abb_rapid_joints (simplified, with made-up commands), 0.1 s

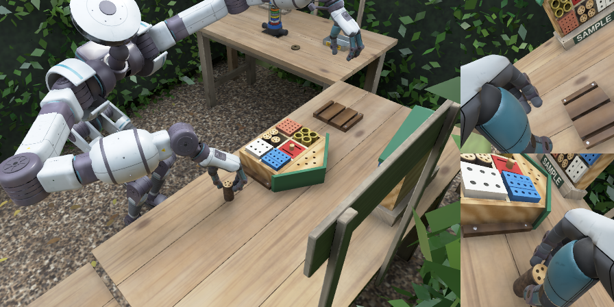R joints 135 60 -94 109 79 -57 27, 781 -224 70, 0 0 -100, 89 46 0, 30, tips 21 30 153, 30 81 155, 6 80 155. L joints 153 51 -107 62 108 -64 -9, 941 471 244, 0 0 -100, -95 30 0, 51, tips 21 -23 153, 30 -94 155, 6 -94 154. Torso joints 258. Camera 1230 -882 940, -40 62 -68, 87 49 -7
T_ROB_R: MoveAbsJ [134.7,59.9,-93.7,109.3,78.7,-57.3,26.6], v10, fine, tool0;
T_ROB_R: g_MoveTo 30.4;
T_ROB_R: Set_thumb [21.5,29.6,153.2];
T_ROB_R: Set_index [29.8,80.6,155.3];
T_ROB_R: Set_middle [6.0,80.2,154.9];
T_ROB_L: MoveAbsJ [152.9,51.1,-106.8,61.9,107.6,-63.7,-8.9], v10, fine, tool0;
T_ROB_L: g_MoveTo 50.6;
T_ROB_L: Set_thumb [21.2,-22.5,152.9];
T_ROB_L: Set_index [30.2,-93.6,154.8];
T_ROB_L: Set_middle [5.6,-93.5,154.4];
Set_torso [257.9];

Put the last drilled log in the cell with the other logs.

T_ROB_R: MoveAbsJ [134.7,59.9,-93.7,109.3,78.7,-57.4,26.6], v10, fine, tool0;
T_ROB_R: g_MoveTo 14.2;
T_ROB_R: Set_thumb [22.5,40.6,151.2];
T_ROB_R: Set_index [29.8,71.6,153.3];
T_ROB_R: Set_middle [6.0,79.4,154.8];
T_ROB_L: Set_thumb [21.3,-22.2,152.9];
T_ROB_L: Set_index [30.2,-93.6,154.7];
T_ROB_L: Set_middle [5.6,-93.6,154.3];
